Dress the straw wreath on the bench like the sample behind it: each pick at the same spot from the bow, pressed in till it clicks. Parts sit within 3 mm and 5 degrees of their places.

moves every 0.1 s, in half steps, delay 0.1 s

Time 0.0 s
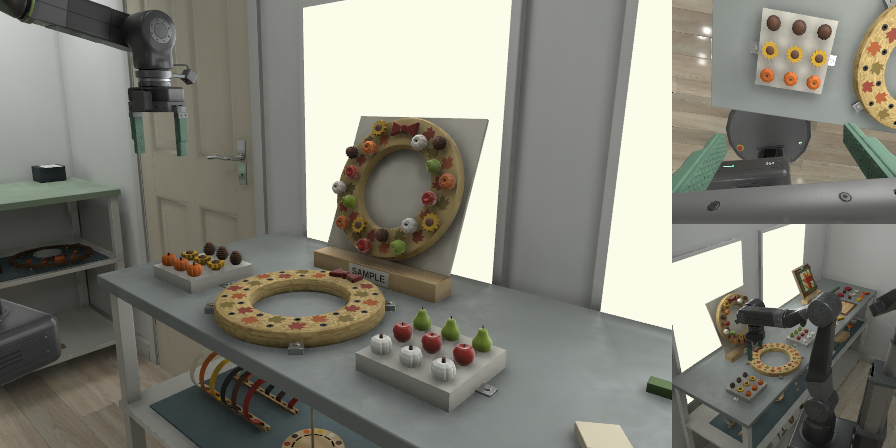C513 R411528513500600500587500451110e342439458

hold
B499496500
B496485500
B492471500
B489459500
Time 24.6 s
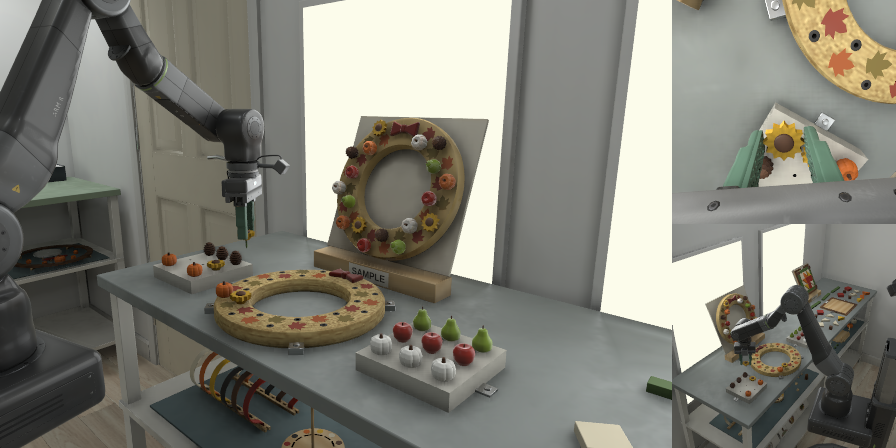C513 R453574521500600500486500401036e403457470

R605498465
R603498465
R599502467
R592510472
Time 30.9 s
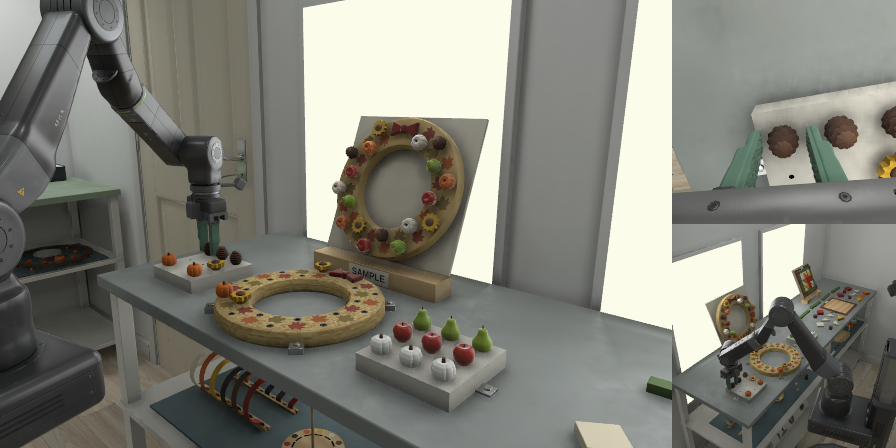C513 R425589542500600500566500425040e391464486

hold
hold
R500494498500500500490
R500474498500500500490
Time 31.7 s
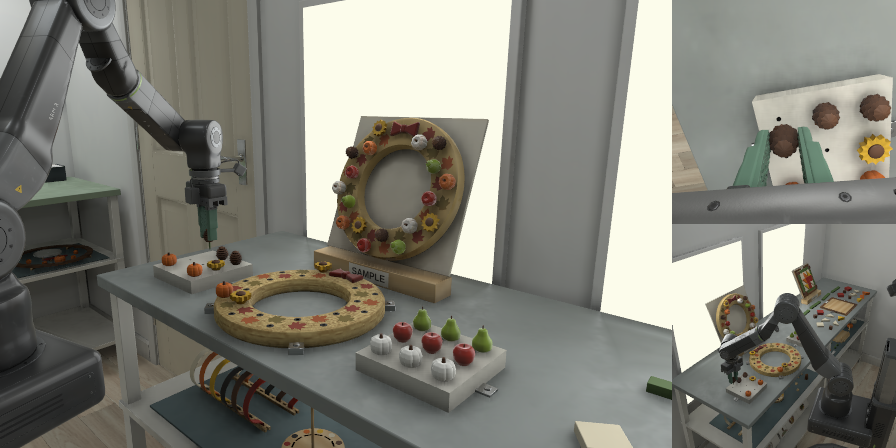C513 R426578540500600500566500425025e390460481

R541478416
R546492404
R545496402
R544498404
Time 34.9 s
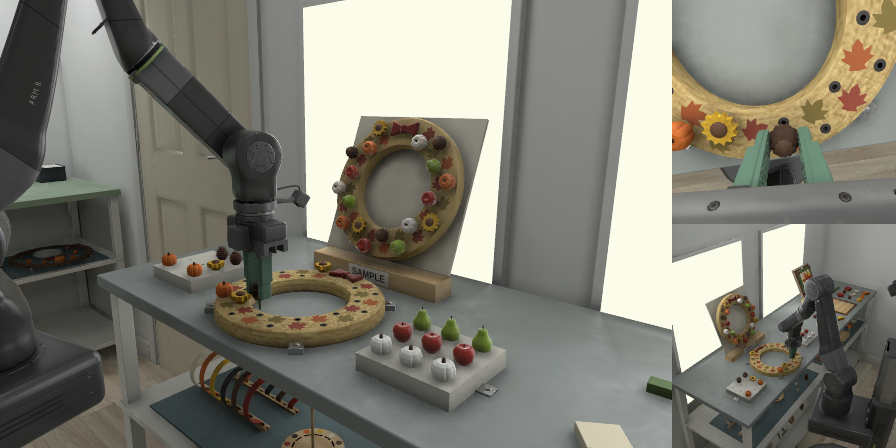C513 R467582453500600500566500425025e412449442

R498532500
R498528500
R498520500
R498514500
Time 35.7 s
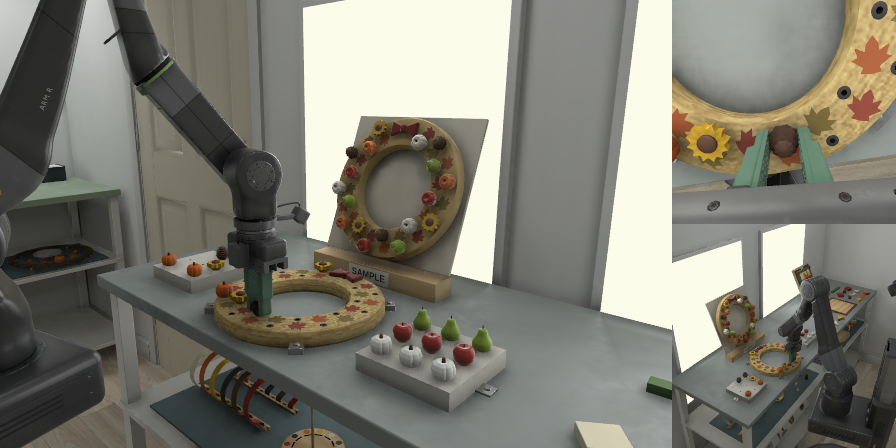C513 R467588453500600500566500425025e417452444

hold
R498494500500498500515
hold
R498494500500500500500
hold
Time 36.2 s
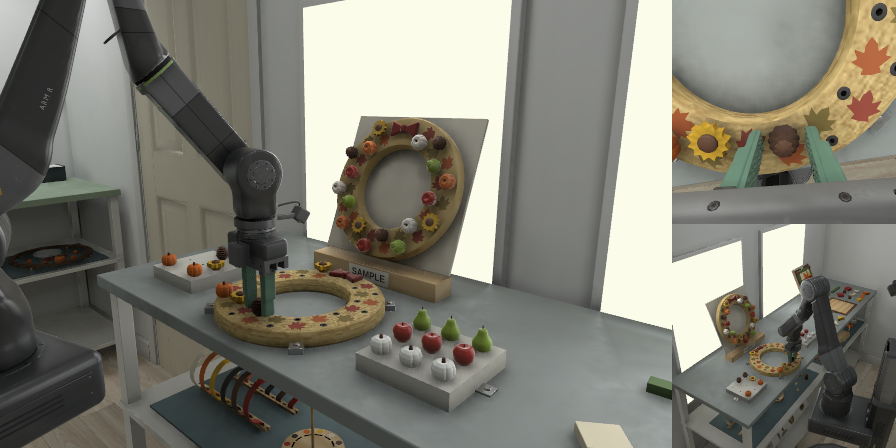C513 R467588453500600500567500425040e417452444

R498488500
R498466500
R509454491
R532460475500498500500
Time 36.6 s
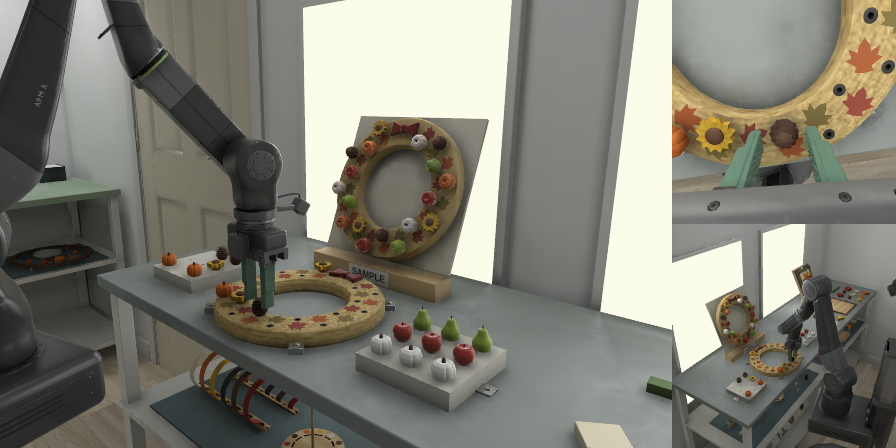C513 R467583453500600500566500425040e414450443

R557476459500496500500
R575488445500496500500
R585496438500496500500
R587500438500496500500
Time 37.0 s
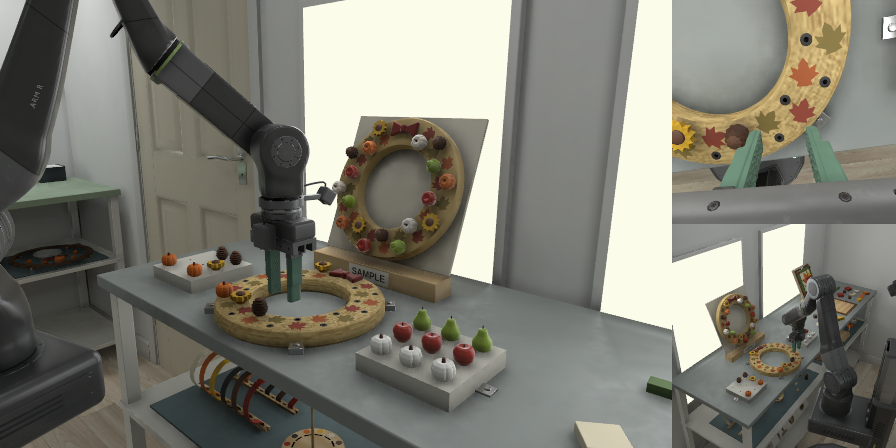C513 R481578443500600500568500427040e417450437

R587500438
R587498436498496498500
R587498436498496498500
R587500438500496498500
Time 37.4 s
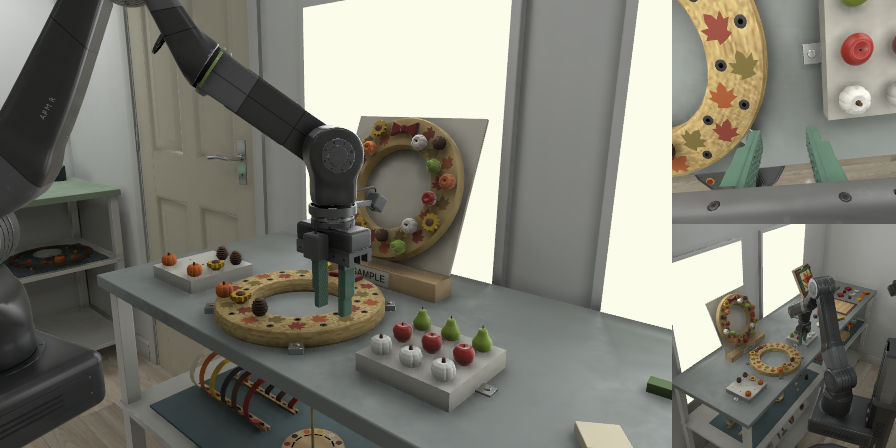C513 R501578429500600500571500429040e430457432

R585500440500496498500
R581498441500496500500
R570498450
R553500461
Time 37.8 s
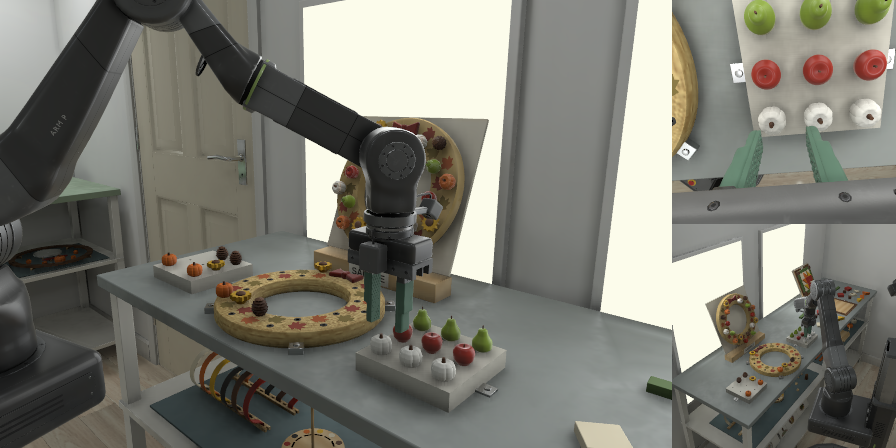C513 R519578416499600500573501431040e442466426

R530498477
R511498491
hold
R498498500
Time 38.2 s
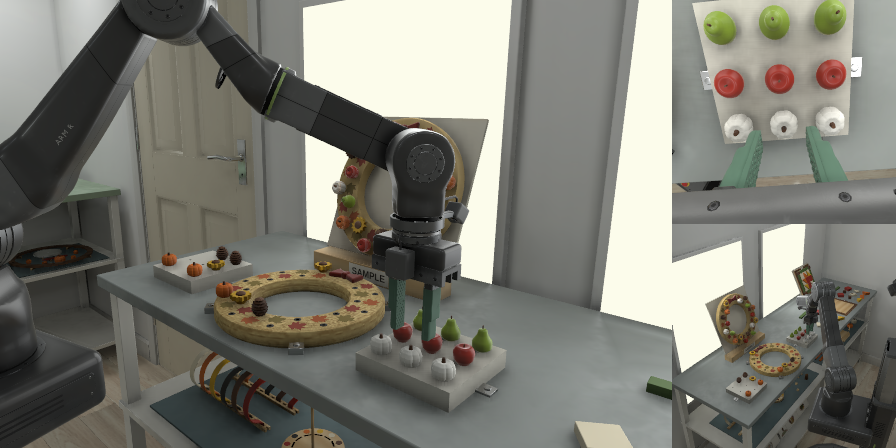C513 R525578412500600500573500431040e448471423

hold
R498508498
R496524498
R496538498
R496542498
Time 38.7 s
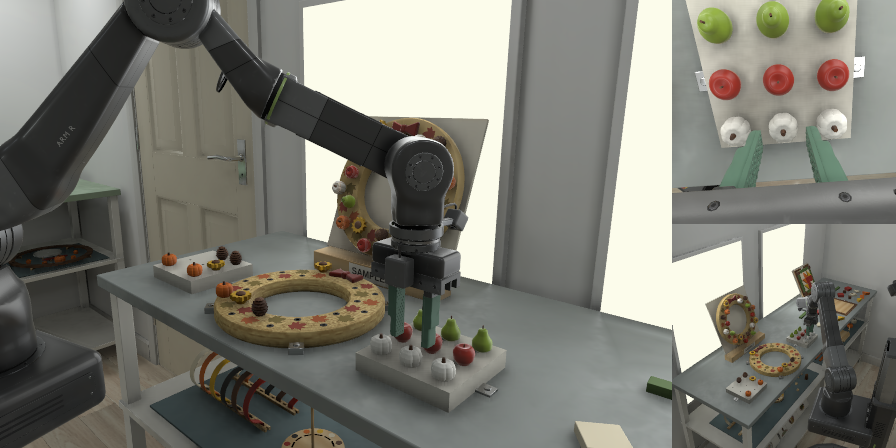C513 R525582411500600500573500431040e449471423

R496534500
R498518500
R498508500
hold
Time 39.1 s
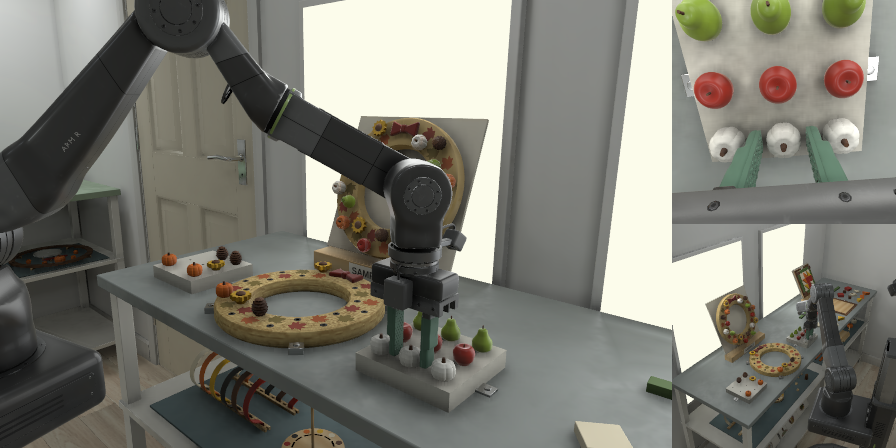C513 R525588411500600500573500431040e451474423

hold
R498498500500500498478
hold
hold
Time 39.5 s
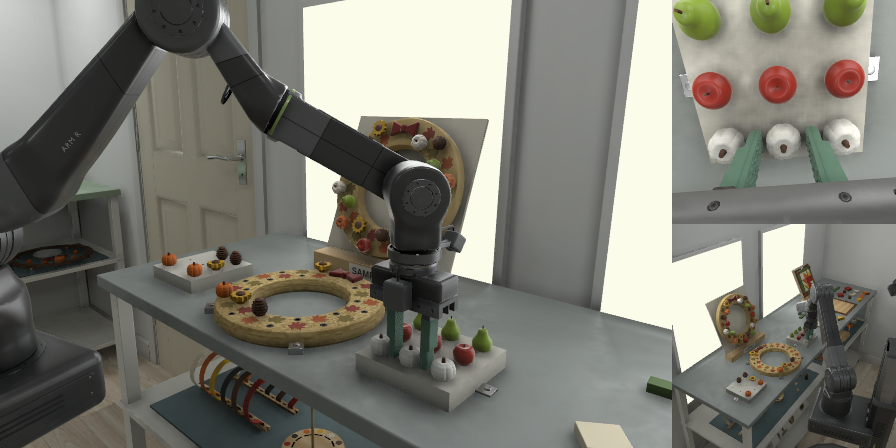C513 R525589411500600500572500431040e451475423

hold
hold
hold
R498494500500500500490
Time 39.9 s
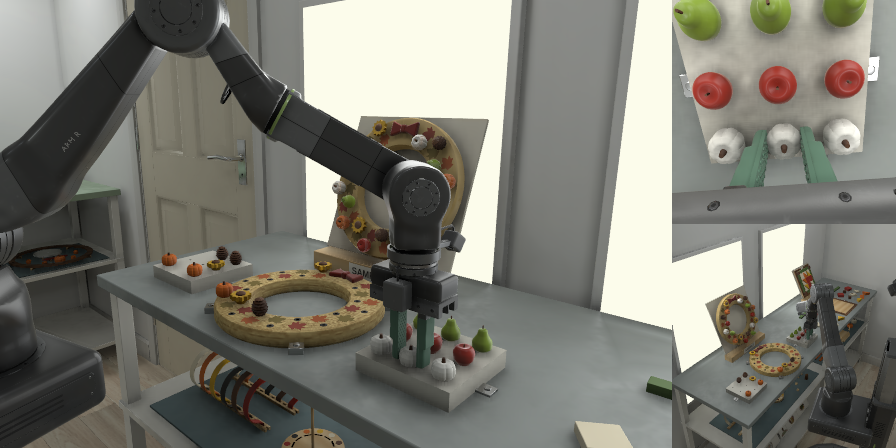C513 R525589411501600500573500431029e451474423

R498474500500500500490
R496450502500500500490
R483438512
R468438525
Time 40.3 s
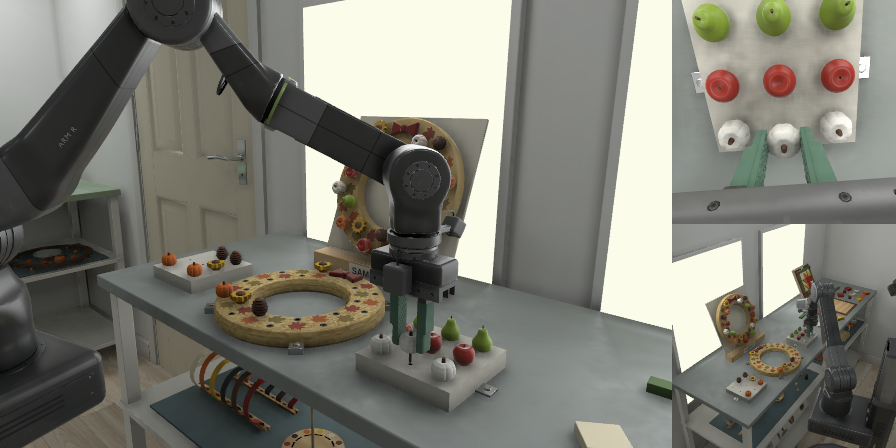C513 R525582412501600500572500431029e449472423

R444456547
R425478565
R418492572
R416496574
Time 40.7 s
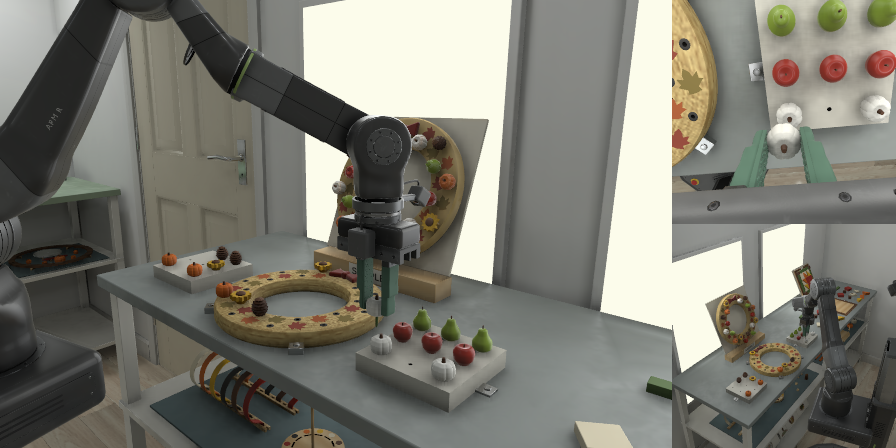C513 R512574423501600500573499431029e438462428

R416498574
R416500572
R418504570
R425508565
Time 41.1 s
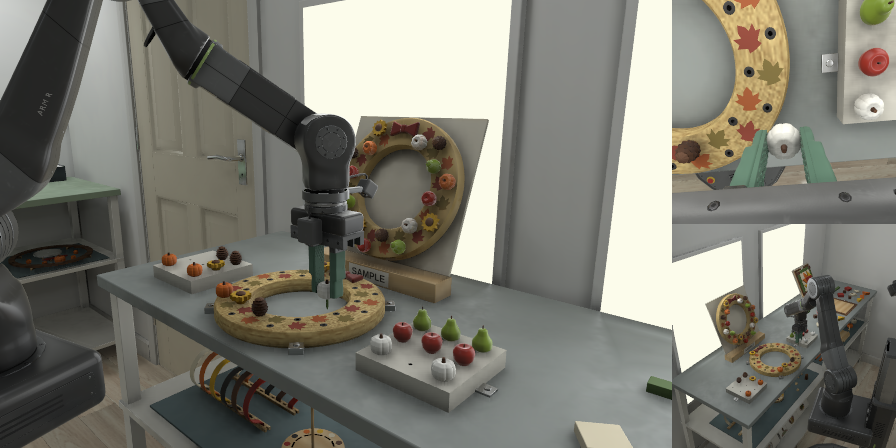C513 R494574439501600500572499431029e426455434

R446518547
R466528527
R485520511
hold
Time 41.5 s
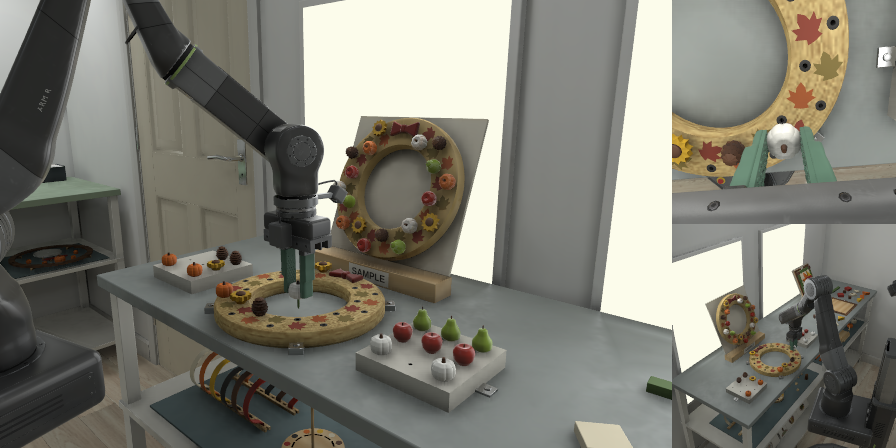C513 R484579448500600500572500431029e420453439

hold
R496510498
R496522498
R498530500
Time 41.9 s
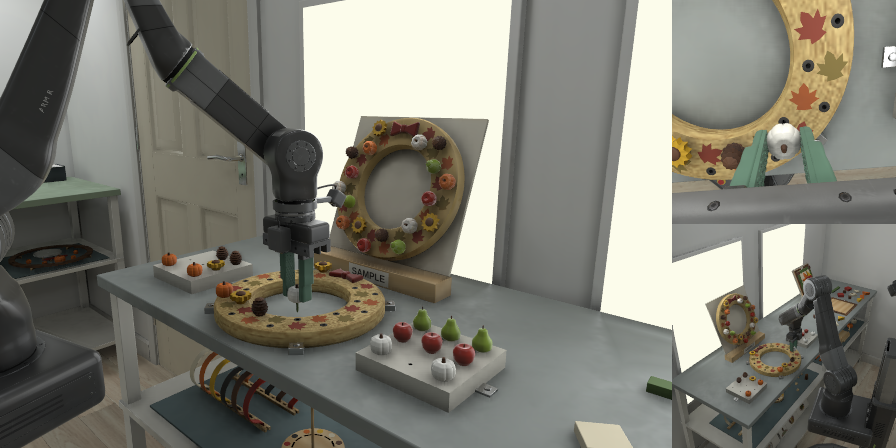C513 R483581448500600500572500431029e421453440

R498530500
R496530500
R496528498
R498520500
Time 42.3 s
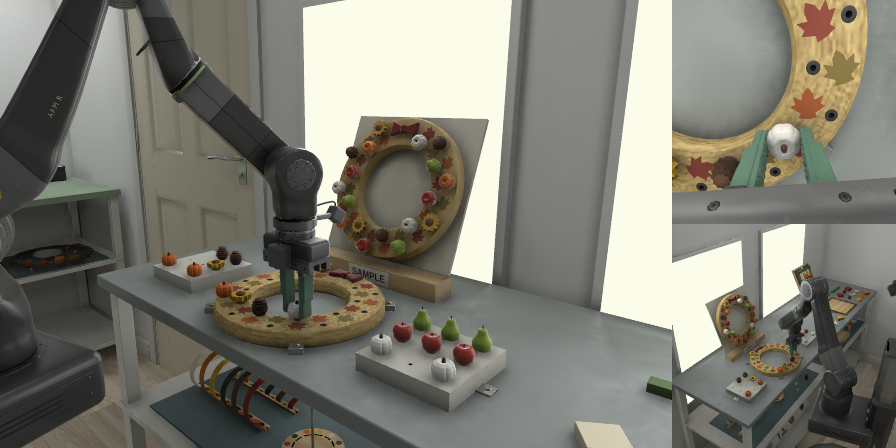C513 R483588448500600500572500431029e426456442

R498514500
hold
hold
R498504500
R498496500
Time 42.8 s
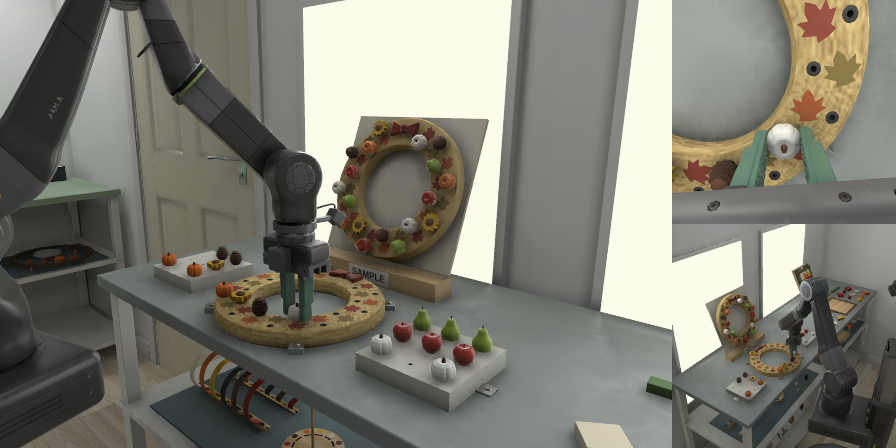C513 R483588448501600500573500431029e427457442

R498494498
hold
hold
R498494500500500500511
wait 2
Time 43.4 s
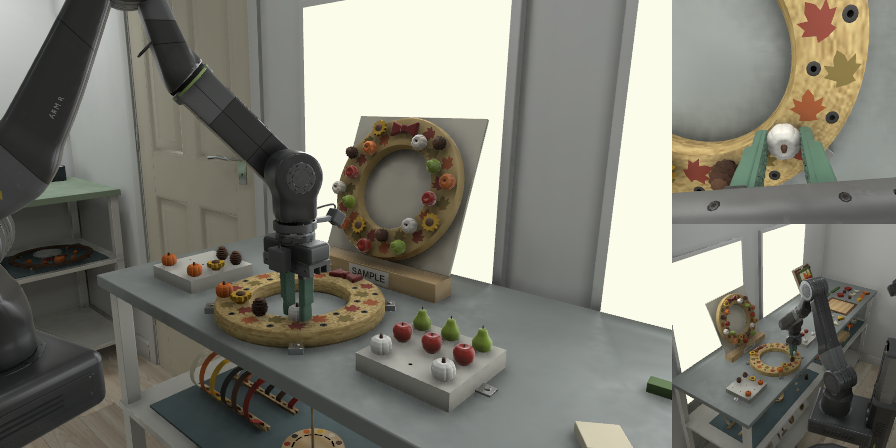C513 R483588448500600500572500431029e426457442

hold
hold
R496498498
R496486498
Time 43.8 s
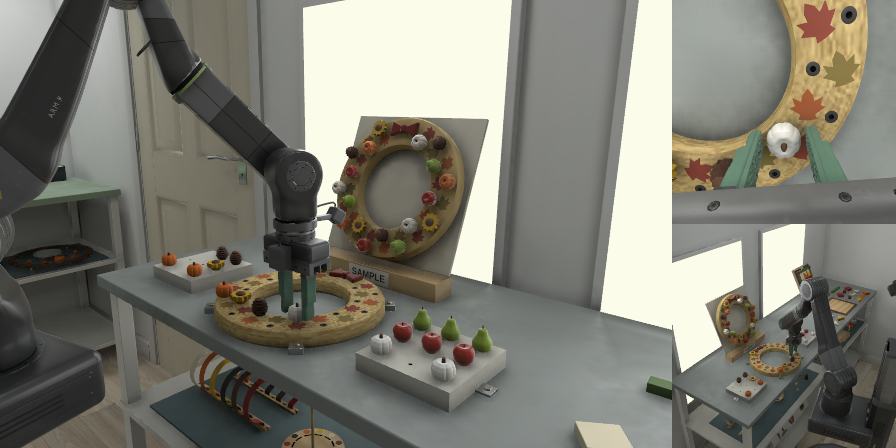C513 R484588448500600500573500431040e426456442

R498464500
R509456491
R528468473
R548486456
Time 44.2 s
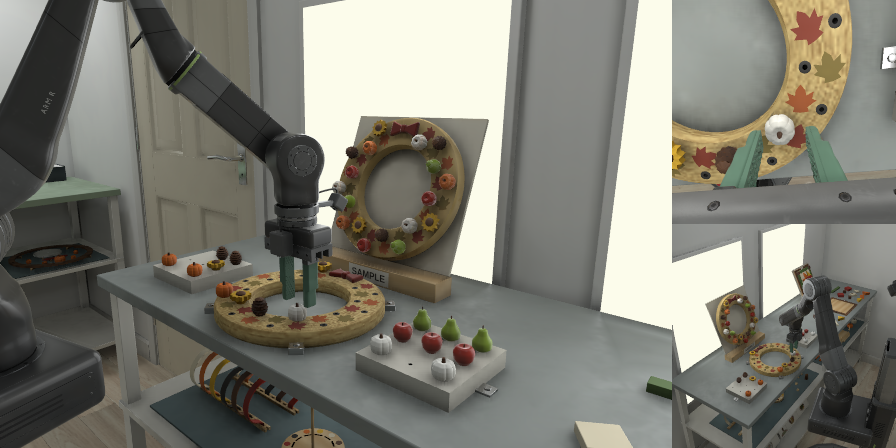C513 R485581447500600500573500431040e423454440

R563494442
R571498435
R573498435
R569500438
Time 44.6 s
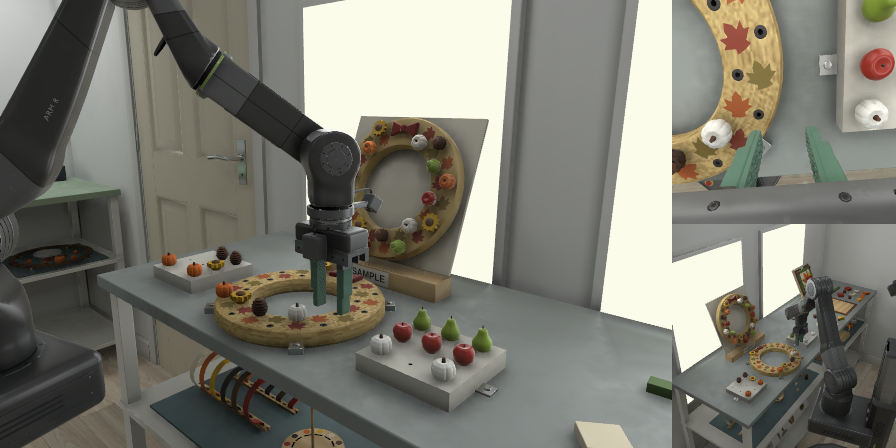C513 R500580434500600500573500431040e430457435

R565500440
R556502449
R541506462
R524506478
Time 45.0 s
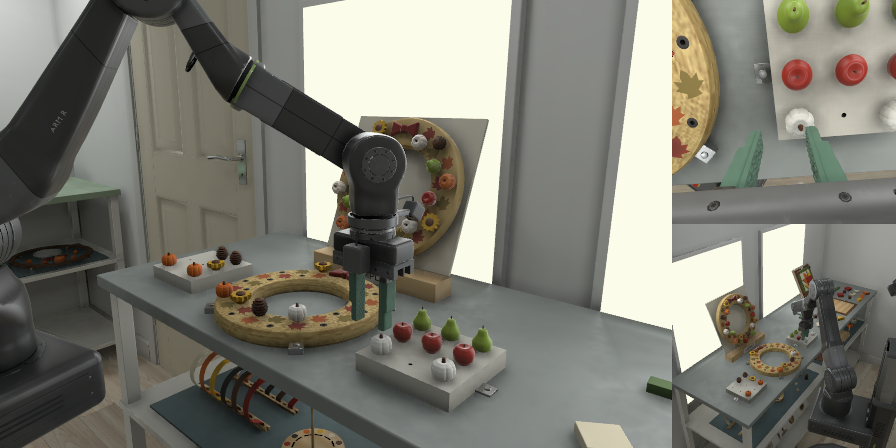C513 R513580422500600500573500431040e440464429

hold
hold
R498498500
hold
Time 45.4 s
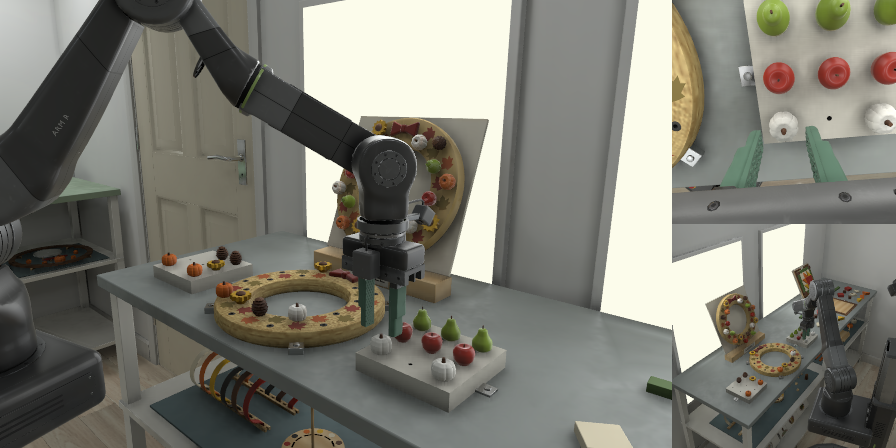C513 R516581420500600500573500431040e442466428

R498506500
R498518502
R498526502
R498528500
R498524500
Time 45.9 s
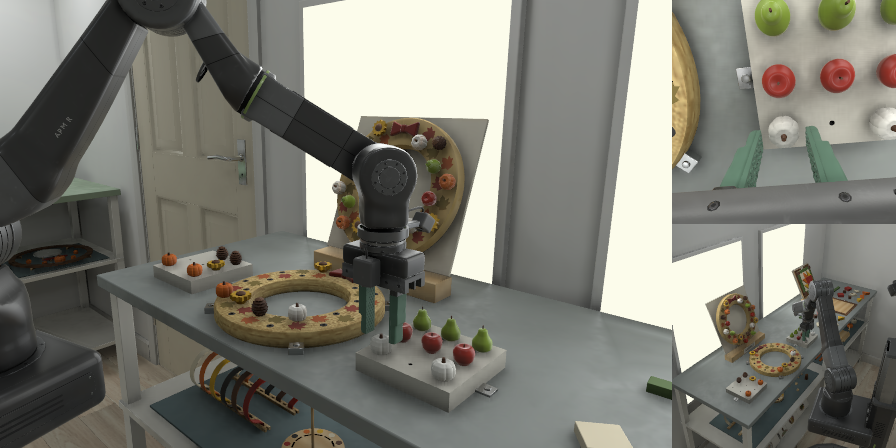C513 R516585420500600500573500431040e444467428

R498516500
R498506500
hold
hold
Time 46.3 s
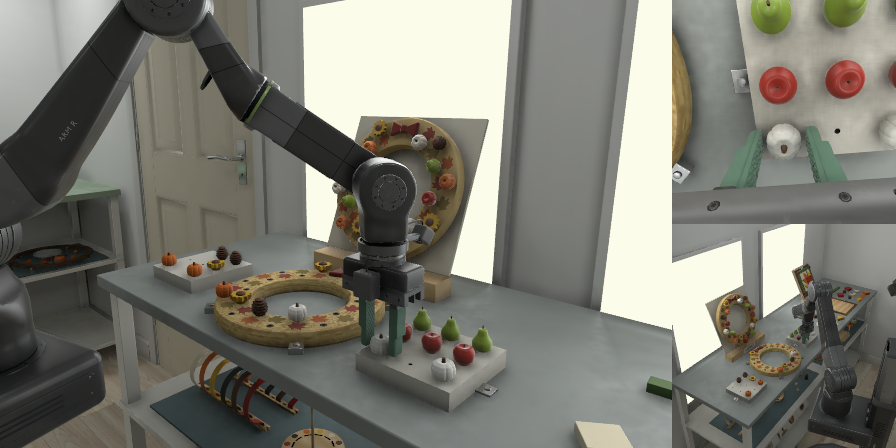C513 R516589420500600500573500431040e446469428

R498498498500500500478
hold
hold
hold
hold
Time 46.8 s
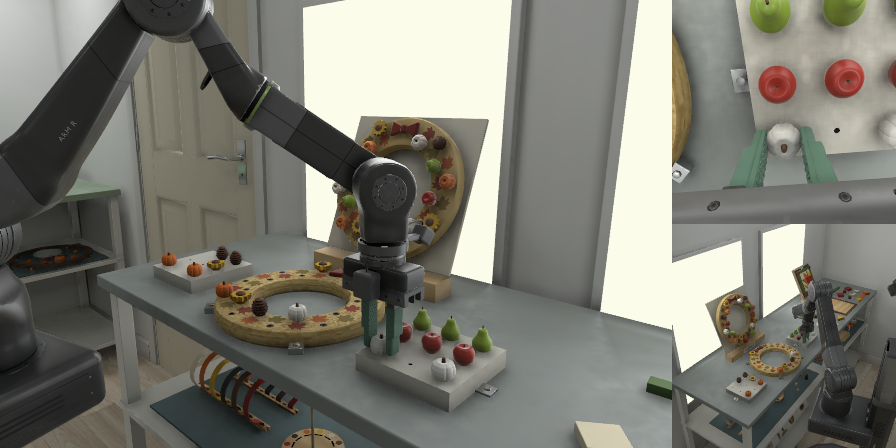C513 R516589420500600500573500431029e446469428

hold
R498486500500500500490
R498462500
R493444507
R482438520
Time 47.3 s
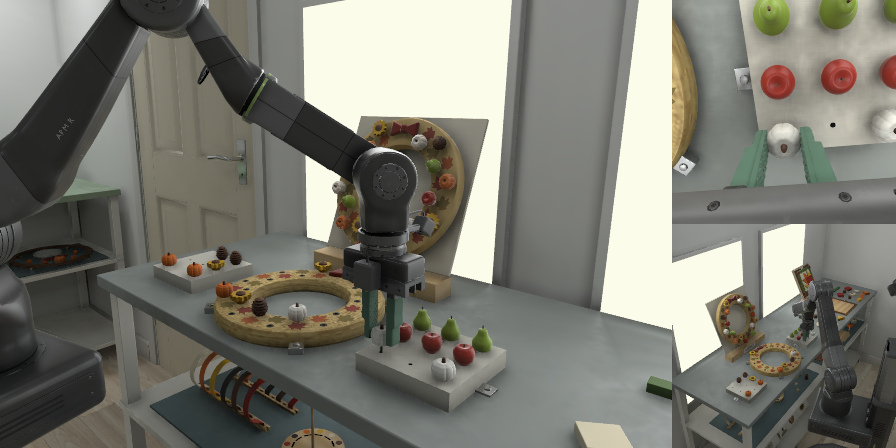C513 R516584420500600500572500431029e444468428

R465448539
R447466561
R436484576
R433494580
